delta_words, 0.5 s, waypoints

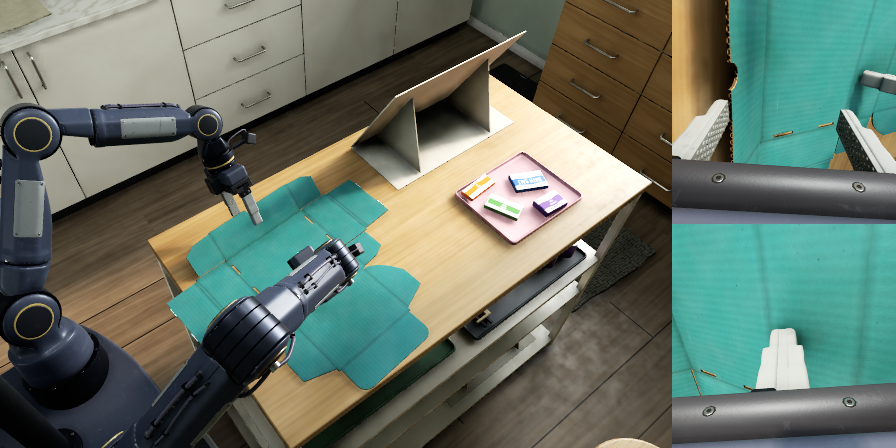R -79 1052 695, -33 87 37, 59 50 -64, 0. L -206 981 831, 32 88 -35, 60 -47 -64, 91. Base. Camera 1928, 0 77 63, 100 0 0

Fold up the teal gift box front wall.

R left 2 down 10 away 1 tipaway 0 L right 45 up 3 near 49 tipnear 1 tipright 1 close 25 B500500499
